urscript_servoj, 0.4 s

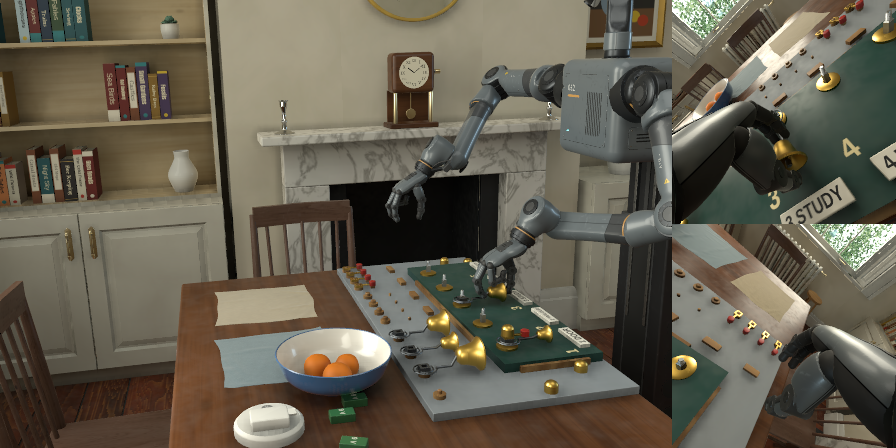R joints 36 91 -77 121 22 -33 80, 506 -322 182, -1 0 -100, 100 5 -1, 54, tips 17 11 123, 27 82 125, 6 82 125, -13 40 67. L joints 5 39 -67 116 -17 -71 79, 381 71 70, -1 0 -100, -100 -2 1, 52, tips 17 -13 124, 27 -81 125, 6 -82 125, -13 -40 63. Torso joints 763. Base. Camera 1011 1602 654, -14 -96 -24, -99 15 -3
servoj([0.6359, 1.5953, -1.3382, 2.1114, 0.3765, -0.5821, 1.3876]) # right
rq_move(111) # right
set_thumb([0.017, 0.011, 0.123]) # right
set_index([0.027, 0.082, 0.125]) # right
set_middle([0.006, 0.082, 0.125]) # right
set_ring([-0.013, 0.040, 0.067]) # right
servoj([0.0819, 0.6768, -1.1694, 2.0178, -0.3017, -1.2453, 1.3874]) # left
rq_move(118) # left
set_thumb([0.017, -0.013, 0.124]) # left
set_index([0.027, -0.081, 0.125]) # left
set_middle([0.006, -0.082, 0.125]) # left
set_ring([-0.013, -0.040, 0.063]) # left
set_torso([0.763])
set_base([0.000, 0.000, 0.0000])

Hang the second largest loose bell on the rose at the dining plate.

servoj([0.6360, 1.5966, -1.3380, 2.1125, 0.3769, -0.5819, 1.3877]) # right
set_ring([-0.013, 0.040, 0.066]) # right
servoj([0.0972, 0.7015, -1.1545, 2.1147, -0.2632, -1.3201, 1.3568]) # left
rq_move(119) # left
set_middle([0.006, -0.080, 0.125]) # left
set_ring([-0.013, -0.040, 0.066]) # left
set_base([0.000, 0.000, -0.0001])
